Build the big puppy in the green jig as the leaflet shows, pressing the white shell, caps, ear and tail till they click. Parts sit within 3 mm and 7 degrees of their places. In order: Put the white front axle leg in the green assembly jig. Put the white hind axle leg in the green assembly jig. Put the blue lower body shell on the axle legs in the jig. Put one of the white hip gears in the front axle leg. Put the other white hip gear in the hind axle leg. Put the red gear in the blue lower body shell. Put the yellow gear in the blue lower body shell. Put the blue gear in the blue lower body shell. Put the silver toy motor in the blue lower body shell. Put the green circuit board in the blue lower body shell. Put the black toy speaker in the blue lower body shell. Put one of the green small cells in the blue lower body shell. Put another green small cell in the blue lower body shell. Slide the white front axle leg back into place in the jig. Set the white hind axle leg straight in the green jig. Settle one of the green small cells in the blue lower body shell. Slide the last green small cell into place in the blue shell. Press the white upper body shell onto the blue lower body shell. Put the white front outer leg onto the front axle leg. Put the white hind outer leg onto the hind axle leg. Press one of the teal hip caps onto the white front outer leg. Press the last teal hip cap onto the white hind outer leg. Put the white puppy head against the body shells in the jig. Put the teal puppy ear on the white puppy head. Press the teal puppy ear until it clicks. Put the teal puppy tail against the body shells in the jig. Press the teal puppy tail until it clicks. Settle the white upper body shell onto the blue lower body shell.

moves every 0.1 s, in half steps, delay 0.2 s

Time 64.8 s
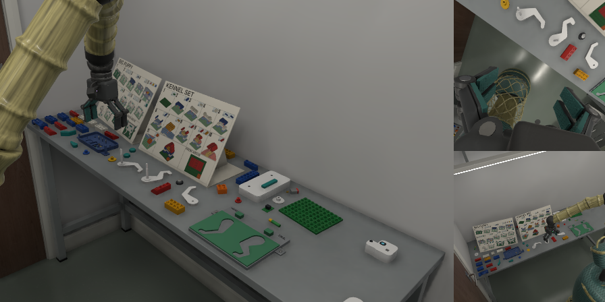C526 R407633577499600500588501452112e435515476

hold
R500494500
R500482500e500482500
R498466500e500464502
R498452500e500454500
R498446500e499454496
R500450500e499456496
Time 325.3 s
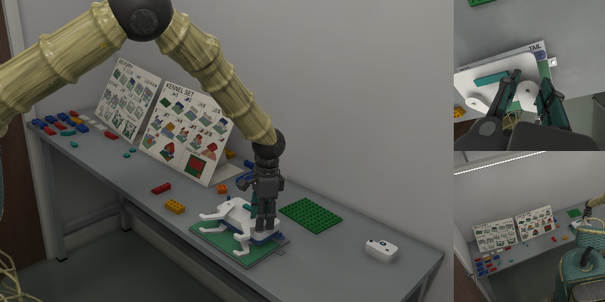C526 R530673506500600500518500402042e460529461

hold
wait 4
R498500502500500500510
R498500502500498500509
hold
hold
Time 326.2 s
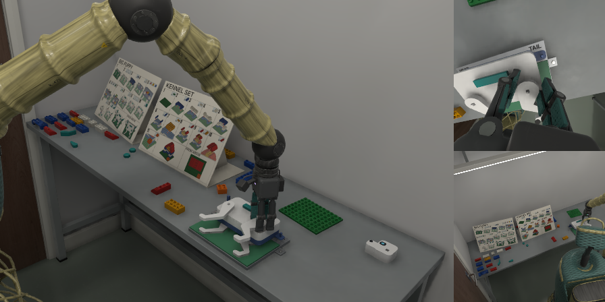C526 R530674507500600500519500402052e460529461

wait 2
R498474500
R493452504500502500500
R479452515500504500500
R465468526500506500505
R446484543500510500500
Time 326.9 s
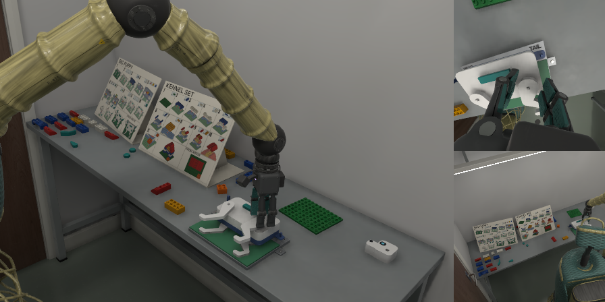C526 R529667507500600500518500402051e456524461

R430492555500512500507
R419496561500514500500
R416498564500514500504e466472557
R417504562500514500500e466476557
R419506561500514502500e465480561
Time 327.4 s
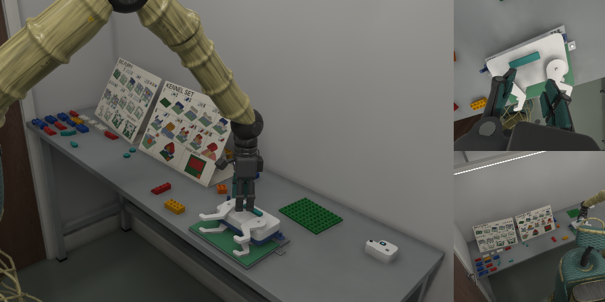C526 R512664521500600500508500400062e447515474

R420508563500514502500e463482564
R418510563500514500500e463486566
R417514562500514500500e462490566
R419516561500514502504e462494566
R421518561500514502500e462498566
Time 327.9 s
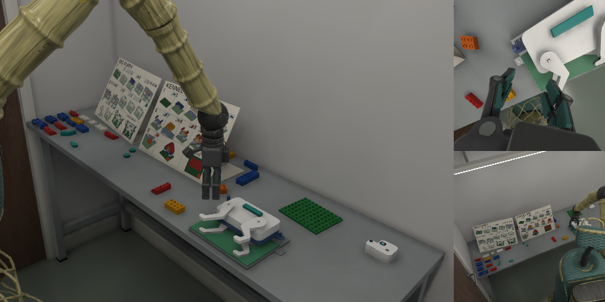C526 R489666538500600500494500400064e436510493

R420518563500514500500e460498566
R418518563500514500500
R419516561500514500503
R419518561500514500500
R421518561500514500500
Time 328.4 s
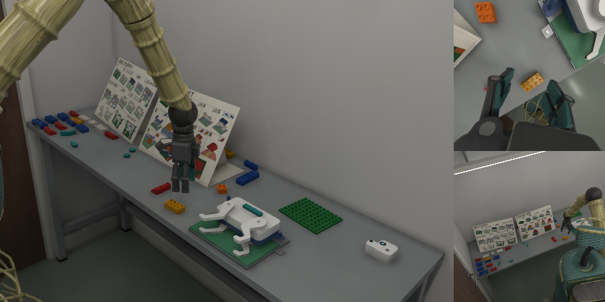C526 R469671554500600500482500402068e427510508

R427516557502514502500
R435514549502512502500
R449512538500508500500
R465508528500506500500
R481504517
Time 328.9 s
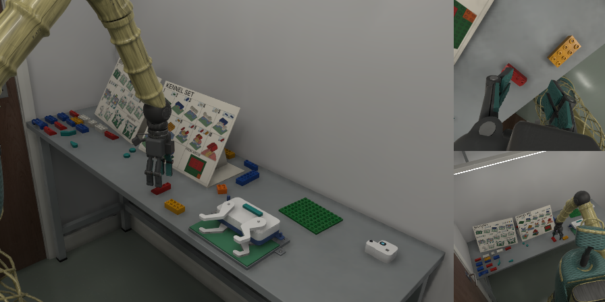C526 R447676570500600500469500405071e411512528

hold
hold
hold
hold
Re510500492
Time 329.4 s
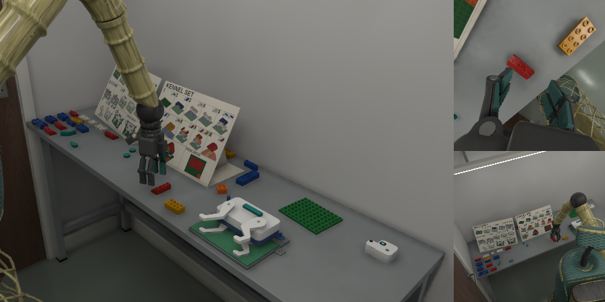C526 R444677573500600500467500406071e409512530

Re519500483
R500500500e524500480
Re519500485
hold
hold
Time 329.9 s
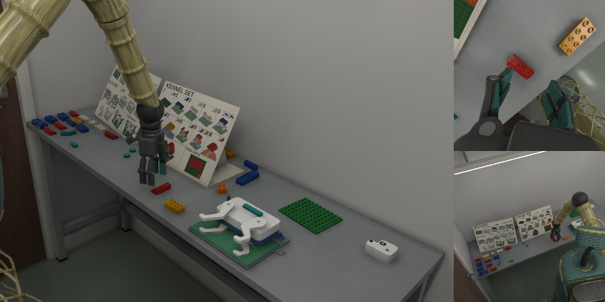C526 R444677573500600500467500406071e413512527

hold
B502500507
B505500521
R499500504 B508500537
B510501551
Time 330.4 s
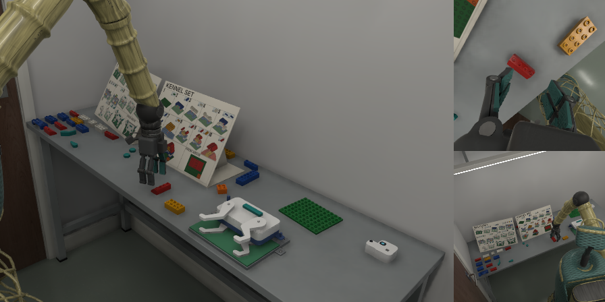C526 R443677574500600500467500405071e414512527

B512501561
R498500500 B514501566
R498500502 B515501568
B514501565
B512501558
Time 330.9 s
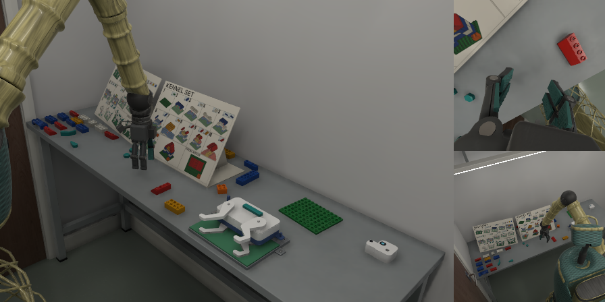C526 R427677607500600500489500401071e407512557

B510501547
R501498496 B508500534
B504500518
hold
R501498496
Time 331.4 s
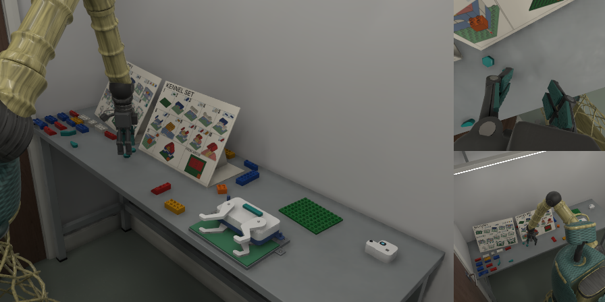C526 R409677629500600499506499400071e400512573

hold
hold
hold
hold
R502500518
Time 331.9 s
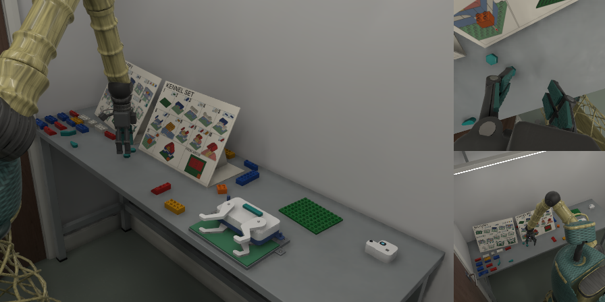C526 R409677630500600500507500400071e400512574

R506502538
R508502545
R508502543
R505500534
R503500524
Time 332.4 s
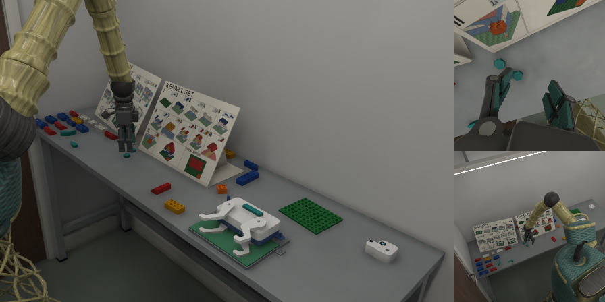C526 R410677636500600499507499400071e401515576

R503500514
hold
hold
hold
hold
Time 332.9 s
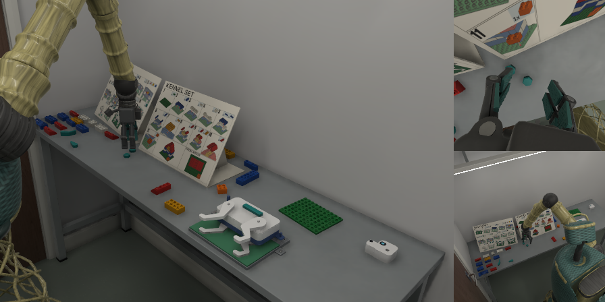C526 R411677642500600500507500400071e401517578

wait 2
R498508500502498500480
R498518500502498500464
R498524502
R498524502
R498530500
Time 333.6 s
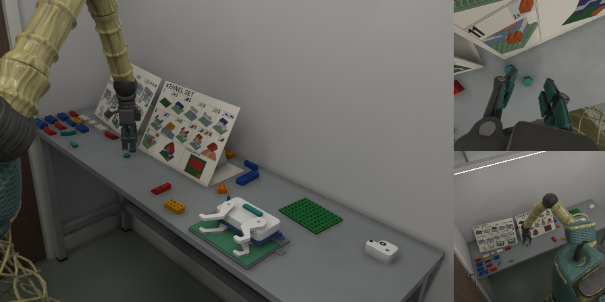C526 R411679642500600501508501400042e401518579

R500536500
R500534500
R500526500
R500512498
hold
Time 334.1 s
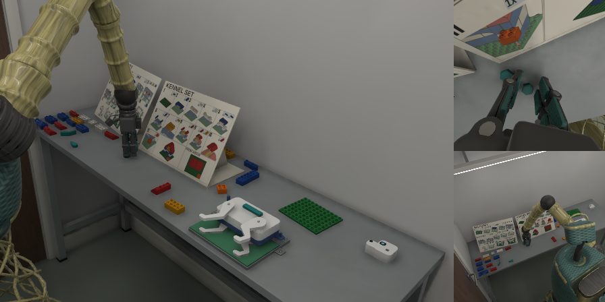C526 R411688642500600500508500400035e402524584

hold
R500500500500498500480
hold
hold
hold
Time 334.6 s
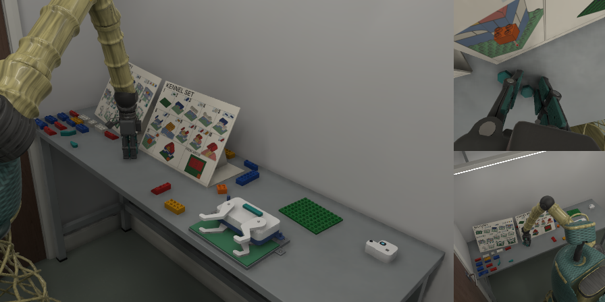C526 R411689642500600501509501400028e402526584

hold
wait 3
R500474500
R502450498
R516442480500502500500e514456462
R532448460500504500500
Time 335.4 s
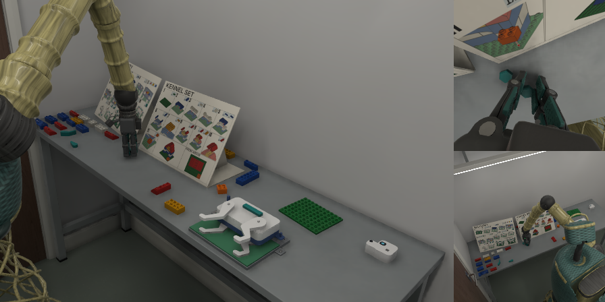C526 R411686642500600501509501400023e401524583

R550462442500506502500
R564476428498508500500
R568484421498508500500
R568486421498508500500
R568490419500508500500e551478452
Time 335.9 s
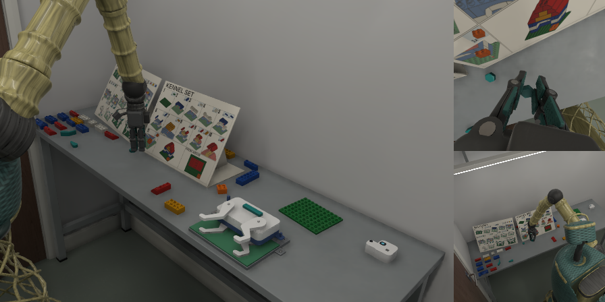C526 R423675628500600501504501400023e408512571

R568490419500506500500e550480450
R568488419498506500500e548480448
R568490419498508498500e546482449
R570490421498508498500e544484447
R570488421500508498500
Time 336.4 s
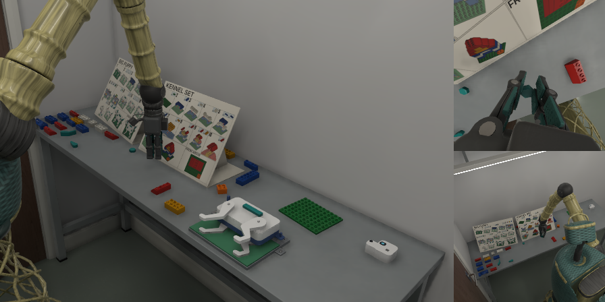C526 R442672605499600501497501400023e423506557

R568488421500506500500
R566490422498506500500
R568490421498508498500
R568490421500508498500
R568488421500508498500e540492432
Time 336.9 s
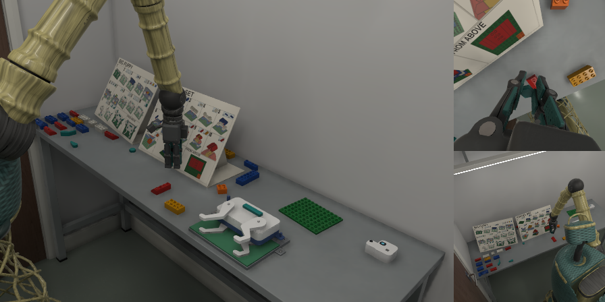C526 R464669581500600501489501401023e438502537

R568488419498508500500e540494430
R570490419498508500500e534496433
R571488423500508498500e530496434
R569488423500506498500
R568488421498506498500
